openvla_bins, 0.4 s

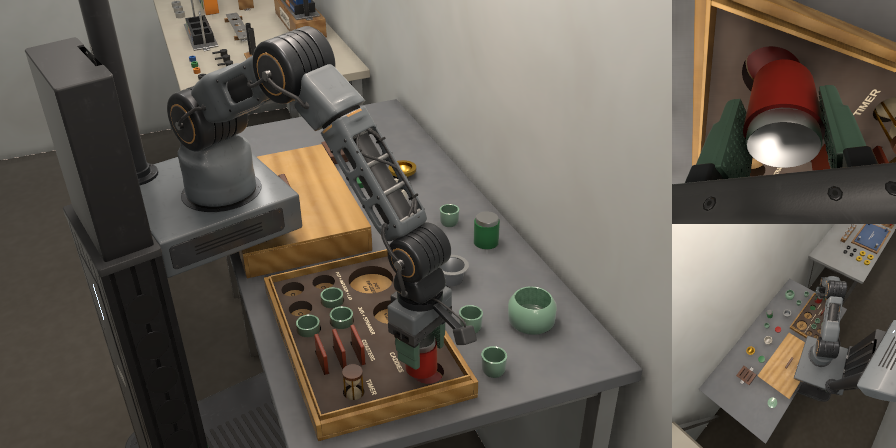R 136 198 1216, 7 83 55, -69 44 -57, 51. Base. Camera 1725, -7 -83 -55

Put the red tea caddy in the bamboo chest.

132 129 130 128 128 128 128 128 128 128
